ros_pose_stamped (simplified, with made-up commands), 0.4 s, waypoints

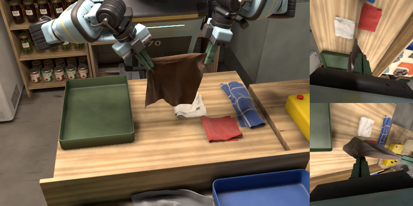R 511 -105 283, 0 48 -88, -38 81 45, 3. L 514 88 283, 6 -26 -96, 100 0 6, 2. Base. Camera 1396 -199 832, -78 10 -62, 14 99 -1
right_pose: {position: {x: 0.5114, y: -0.1051, z: 0.2826}, orientation: {x: -0.188, y: 0.950, z: 0.245, w: 0.049}}
right_gripper: {position: 0.0029}
left_pose: {position: {x: 0.5139, y: 0.0880, z: 0.2834}, orientation: {x: 0.703, y: 0.699, z: -0.071, w: 0.113}}
left_gripper: {position: 0.0021}
base: {forward: 0.0000, left: 0.0000, turn_left: 0.000}

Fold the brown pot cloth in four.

right_pose: {position: {x: 0.5113, y: -0.1053, z: 0.2826}, orientation: {x: -0.188, y: 0.950, z: 0.245, w: 0.048}}
right_gripper: {position: 0.0033}
left_pose: {position: {x: 0.5137, y: 0.0882, z: 0.2833}, orientation: {x: 0.703, y: 0.699, z: -0.072, w: 0.114}}
left_gripper: {position: 0.0001}
base: {forward: -0.0001, left: 0.0000, turn_left: 0.000}
